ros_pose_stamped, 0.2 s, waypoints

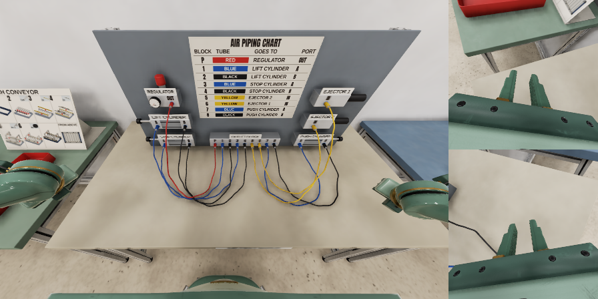R 371 -558 910, 41 -53 -74, -80 -60 -1, 25. L 375 526 955, 33 59 -74, 87 -49 -1, 25. Base. Head 0 47. Camera 141 0 1386, 68 0 -73, 0 -100 0
right_pose: {position: {x: 0.3713, y: -0.5575, z: 0.9101}, orientation: {x: 0.835, y: -0.417, z: 0.323, w: 0.155}}
right_gripper: {position: 0.0246}
left_pose: {position: {x: 0.3746, y: 0.5259, z: 0.9554}, orientation: {x: -0.806, y: -0.467, z: -0.311, w: 0.186}}
left_gripper: {position: 0.0250}
base: {forward: 0.0000, left: 0.0000, turn_left: 0.000}
head: {pan: 0.001, tilt: 0.822}

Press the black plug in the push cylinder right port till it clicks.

right_pose: {position: {x: 0.4117, y: -0.5453, z: 0.9147}, orientation: {x: 0.865, y: -0.350, z: 0.334, w: 0.130}}
left_pose: {position: {x: 0.3748, y: 0.5257, z: 0.9555}, orientation: {x: -0.806, y: -0.467, z: -0.312, w: 0.186}}
